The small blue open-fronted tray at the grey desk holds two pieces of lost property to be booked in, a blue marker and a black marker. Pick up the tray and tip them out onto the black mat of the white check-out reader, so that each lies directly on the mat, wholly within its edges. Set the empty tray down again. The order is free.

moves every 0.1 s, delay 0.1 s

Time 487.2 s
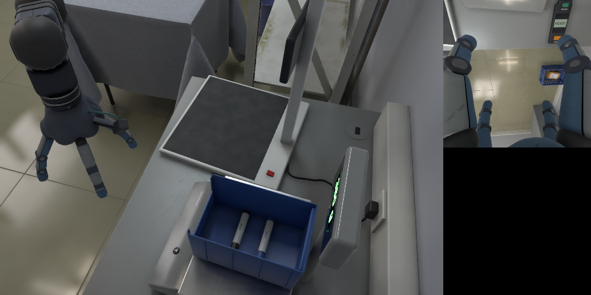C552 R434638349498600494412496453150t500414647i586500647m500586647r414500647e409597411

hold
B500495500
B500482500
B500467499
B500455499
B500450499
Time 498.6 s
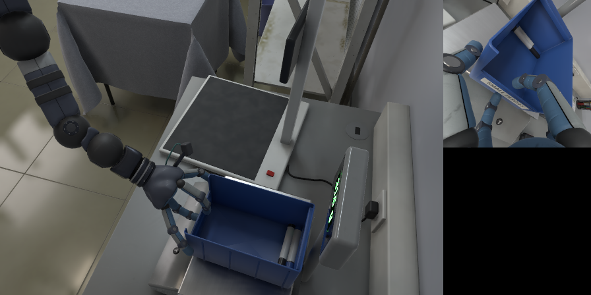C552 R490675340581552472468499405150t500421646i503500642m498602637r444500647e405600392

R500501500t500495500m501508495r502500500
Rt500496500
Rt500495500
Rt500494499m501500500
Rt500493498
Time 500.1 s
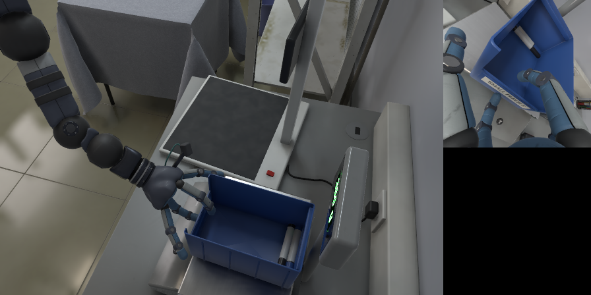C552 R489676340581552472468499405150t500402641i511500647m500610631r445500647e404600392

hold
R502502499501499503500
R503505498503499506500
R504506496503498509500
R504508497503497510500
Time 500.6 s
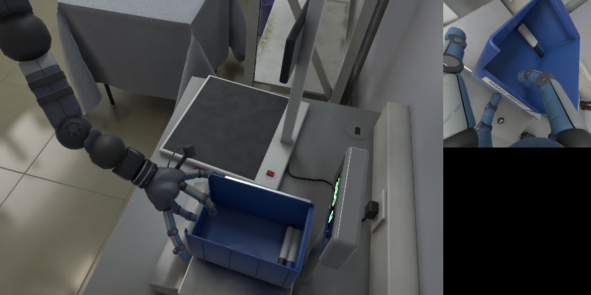C552 R490678340577559475470499405150t500402641i511500647m500610631r445500647e407599390

R504506496503497508500
R503505497503498506500
R502503499502499504500
hold
hold
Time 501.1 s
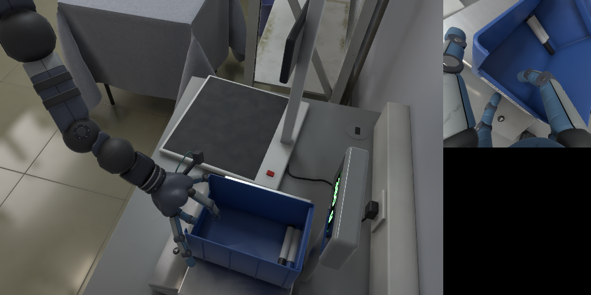C552 R492681339572567480473500404150t500402641i511500647m500610631r445500647e412595385

hold
Rt500514506i487500493m500490508r510500500
Rm500486509
Rt500513505i487500492m500486509
Rt500510502i488500491m500486508r508500499
Rt500508501i490500492m500485507r508500499
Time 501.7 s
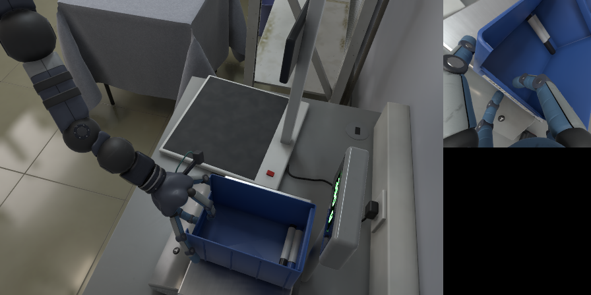C552 R492681339572567480473500404150t500417647i497500638m500597641r454500647e412595385

R500500500t500509501i491500492m500485506r509500498
Rt500511501i493500493m500485506r503500499
Rt500512501i491500492m499485506r500501500
Ri491500491m499485505r497501500
Rr495501501
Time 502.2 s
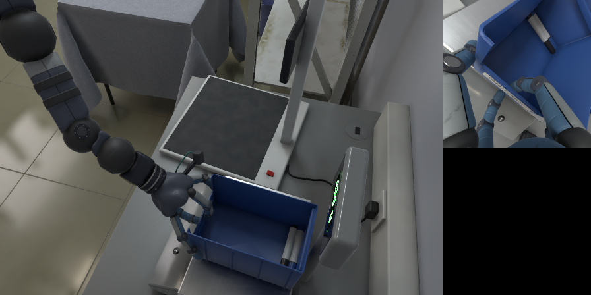C552 R492681339572567480473500404150t500422646i493500634m499589644r457500646e412595385

Rr494501501
hold
hold
R498496501
R496490501
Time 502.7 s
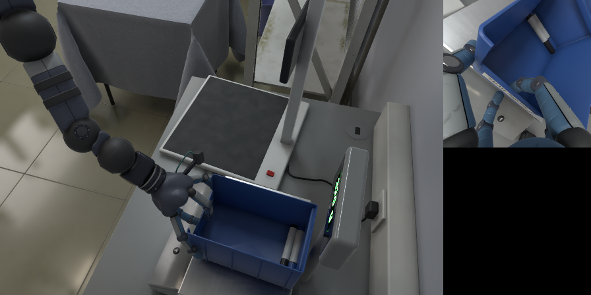C552 R492680339572567480473500404150t500422646i492500634m499588644r451501647e410596386

R493483503501500502500
R492476503501500504500
R491474503502500506500
R492473501502500506500r509498499
R493476501501500503500r514498499
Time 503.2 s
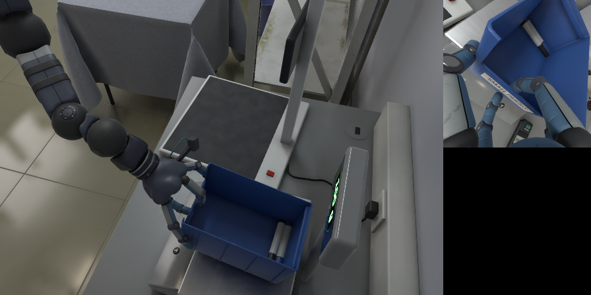C552 R487668341565574482473500404148t500423646i492500634m498587645r448501647e403602396

R495482502500500501500m501488504r515497498
R498490500i490499490m501490503r515496498
Rt500509502i489499489m500491503r515495498
Rm500491503
hold
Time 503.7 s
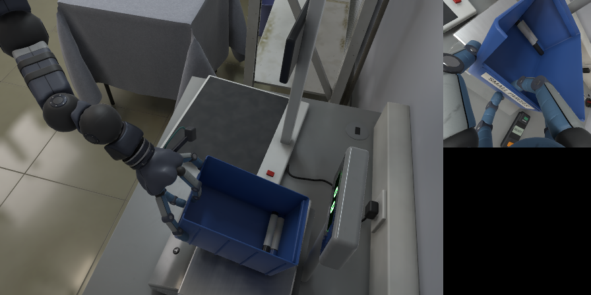C552 R485664341564575482473500404145t500423646i494501636m499584645r450499646e402603397

R500498500
R500498500499500498500
R498496507497498499500
R495490520492493501500
R494484532486488503500
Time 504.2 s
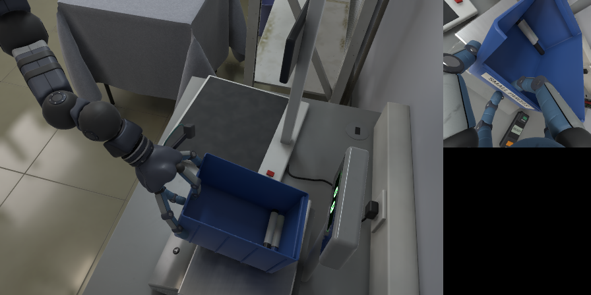C552 R484662345563575481478494403145t500423646i494501636m499584645r451498646e399604402

R495481539481483504500
R499482540478480504500
R501485536477479503500
R503490531477479503500
R502495528477479504500
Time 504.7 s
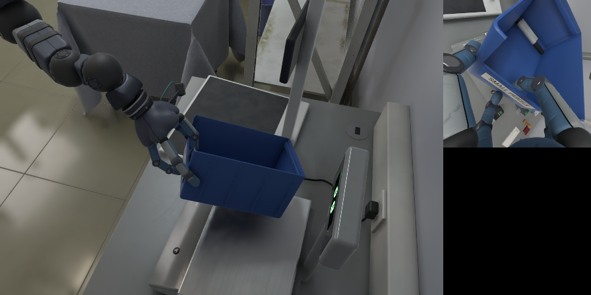C552 R483654365564573475515456412145t500423646i494501636m499584646r451498646e389608418

R502498526477478504500
R501499523478478505500
R501498521478479505500
R502497520478478506500
R502496520479478507500
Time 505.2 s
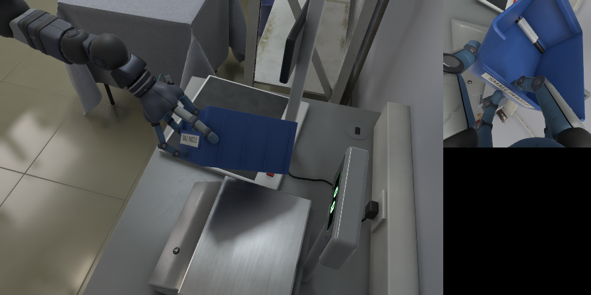C552 R484653378566570472553431451145t500423646i495500636m499584646r453497646e382608423

R504493520480478507500
R505492521481477507500
R506493522481476507500
R508492523482476507500m499490503r500506501
R510491524482476508500m499489503r498509501
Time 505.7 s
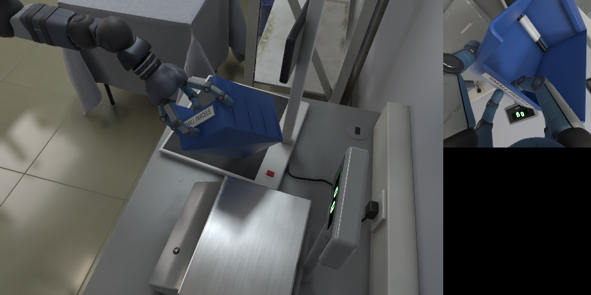C552 R487650389566571476574433506145t500423646i495500636m500584646r456497646e381608423

R514490526483475507500m499487504r497510502
R517491528483475507500r498509501
R519494530484475507500m500487504r500504501
R523496534484474506500r503497499
R526499536484474506500
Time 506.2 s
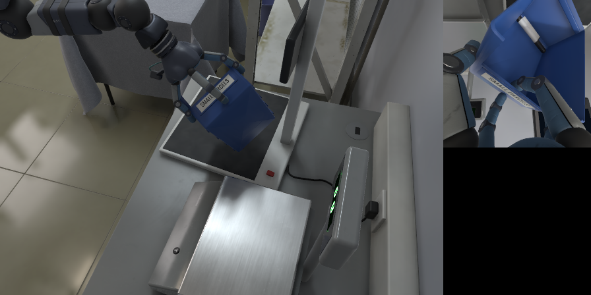C552 R497647405565574484566455559145t500423646i495500636m499583646r453507648e390608422

R530502538483474505500r503492499
R534506539483475503500r502491499
R536510540482475503500r500495499
R537512538482477502500r500499500
R535512535484480502500r499502500
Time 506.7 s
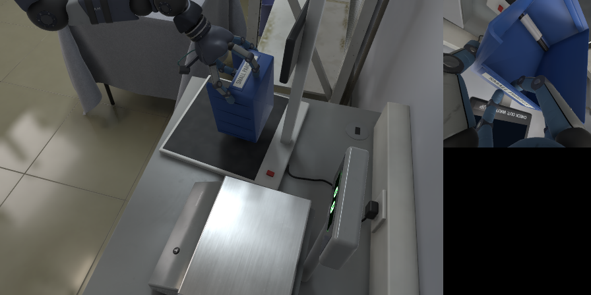C552 R516651427565575489532486594145t500423646i495500636m499583646r456498646e409604427

R529510528488484502500
R524507520491488501500
R513506512494492499500
R501505506497497496500
R493504501499499493500
